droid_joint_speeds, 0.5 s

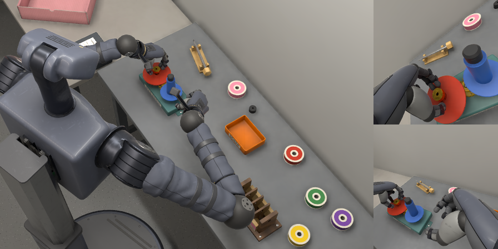R joints 32 52 -58 128 23 -51 96, 462 -72 195, 8 66 -74, 99 -12 0, 21, tips 15 22 124, 15 72 125, 6 44 74, -10 40 66, -21 39 60. L joints 31 29 -42 96 25 -67 28, 575 148 87, 0 1 -100, -97 25 0, 36, tips 15 -21 124, 24 -72 125, 7 -71 125, -10 -41 61, -21 -39 55. Torso joints 817. Base. Camera -386 -749 1732, 43 33 -84, 62 -79 0

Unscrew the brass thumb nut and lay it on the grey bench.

[0.00, 0.00, 0.00, 0.00, 0.00, 0.00, 0.00, 0.78, 0.000, 0.000, 0.000, 0.000, 0.000, 0.000, 0.000, 0.000, 0.000, 0.000, 0.000, 0.000, 0.000, 0.000, 0.000, 0.42, 0.10, -0.23, -0.62, 1.65, 0.08, -2.36, 0.74, 0.000, -0.011, 0.001, -0.001, 0.010, -0.001, 0.000, 0.010, 0.000, 0.000, 0.000, 0.007, -0.001, 0.000, 0.006, 0.000, 0.000, 0.000, 0.000]
